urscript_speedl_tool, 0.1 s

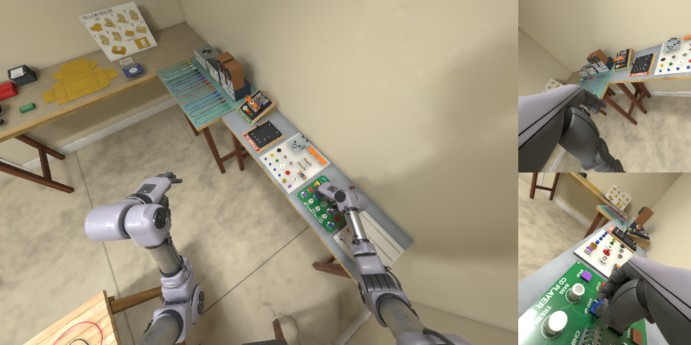R 318 885 288, -5 100 6, -59 -8 80, 5, tips 15 38 123, 21 58 126, 5 59 125, -12 43 56, -28 40 51. L -290 556 178, -7 100 6, -5 5 -100, 96, tips 15 12 123, 26 -105 124, 5 -106 125, -16 -106 122, -40 -102 103. Base. Head -6 64. Camera 929, 0 90 43, 100 0 0

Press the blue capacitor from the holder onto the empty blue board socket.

speedl(in_tool([-0.001, -0.004, -0.004, 0.00, 0.00, 0.00]), a=5) # right
rq_move(255) # right
set_thumb([-0.036, -0.164, 0.145]) # right
set_index([0.005, 0.111, 0.065]) # right
set_middle([0.000, 0.092, 0.071]) # right
set_ring([0.000, 0.000, 0.000]) # right
set_little([0.000, 0.000, 0.000]) # right
speedl(in_tool([0.000, 0.000, 0.000, 0.00, 0.00, 0.00]), a=5) # left
rq_move(0) # left
set_thumb([0.000, 0.000, 0.000]) # left
set_index([0.000, 0.000, 0.000]) # left
set_middle([0.000, 0.000, 0.000]) # left
set_ring([0.000, 0.000, 0.000]) # left
set_little([0.000, 0.000, 0.000]) # left
set_base([0.000, 0.000, 0.00])
set_head([0.00, 0.00])
